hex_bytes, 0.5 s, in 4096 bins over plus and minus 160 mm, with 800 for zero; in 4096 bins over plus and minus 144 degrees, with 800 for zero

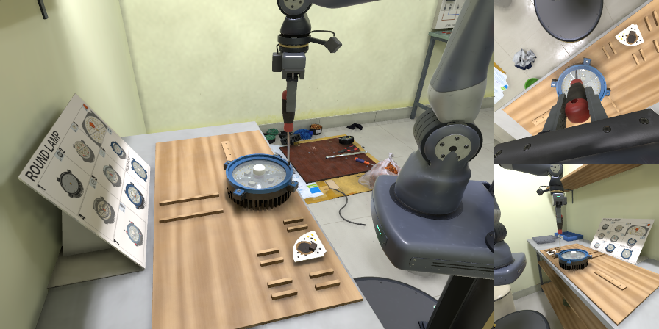R 96 277 719, 0 100 0, -9 0 -100, 31. Camera 545, -1 52 85, 100 2 0

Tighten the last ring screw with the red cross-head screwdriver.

7A16958087FE7FF585CDD
